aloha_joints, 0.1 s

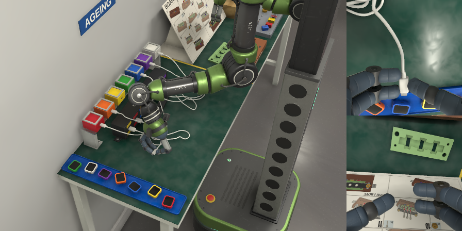R joints 1 -24 123 -39 -88 -100, 337 -290 157, 8 1 -100, -15 99 0, 22, tips 0 -20 130, 12 19 131, -12 19 131. L joints 36 -7 94 -37 -111 -49, 272 457 65, -3 14 -99, -98 17 5, 8, tips 0 13 129, 12 -12 130, -12 -12 130. Torso joints 827. Base. Camera -214 1330 1292, 30 -63 -72, -90 -43 0
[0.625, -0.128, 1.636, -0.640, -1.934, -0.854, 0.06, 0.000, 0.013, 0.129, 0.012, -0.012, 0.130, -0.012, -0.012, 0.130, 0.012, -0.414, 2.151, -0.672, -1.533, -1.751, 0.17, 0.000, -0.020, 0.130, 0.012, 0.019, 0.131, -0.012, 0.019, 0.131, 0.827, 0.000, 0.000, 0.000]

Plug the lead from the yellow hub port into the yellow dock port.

[0.518, -0.156, 1.752, -0.707, -1.901, -0.992, 0.00, 0.000, 0.010, 0.128, 0.012, -0.010, 0.129, -0.012, -0.010, 0.130, 0.012, -0.414, 2.150, -0.673, -1.533, -1.751, 0.17, 0.000, -0.020, 0.130, 0.012, 0.019, 0.131, -0.012, 0.020, 0.131, 0.827, 0.000, 0.000, 0.000]
